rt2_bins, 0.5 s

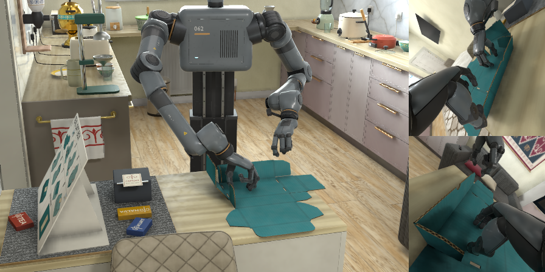R 528 62 899, 5 1 -100, -13 99 0, 43, tips 16 16 124, 26 75 124, 6 77 124, -13 40 67. L 402 223 958, 24 5 -97, -89 42 -20, 28, tips 17 -16 108, 27 -77 109, 6 -44 75, -13 -40 67. Base. Camera 2188 -127 1686, -94 4 -34, 4 100 0

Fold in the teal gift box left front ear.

0 128 128 130 128 128 128 142 128 128 128 128 129 128 128 128 128 128 128 128 142 129 91 129 128 120 181 128 128 128 128 128 128 128 128 128 128 128 128 128 128 128
